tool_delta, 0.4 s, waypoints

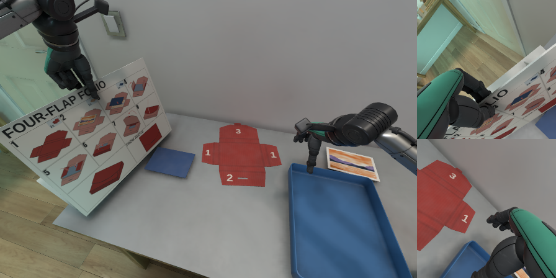R 276 409 361, -1 100 -1, 7 1 100, 96, tips 15 -12 123, 21 106 124, 4 106 125, -13 107 122, -28 104 102. L -312 254 438, 20 97 -11, 83 -23 -51, 0, tips 15 -41 124, 23 -55 125, 6 -53 125, -10 -42 56, -22 -41 51. Base. Head 4 38. Camera 1318, -1 70 72, 100 1 0

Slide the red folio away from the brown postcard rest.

R592565544500500499500t500500500i500500500m500500500r500500500l500500500 L500445527487503492500t503478491i498510496m499511494r500500500l500500500 B500500500
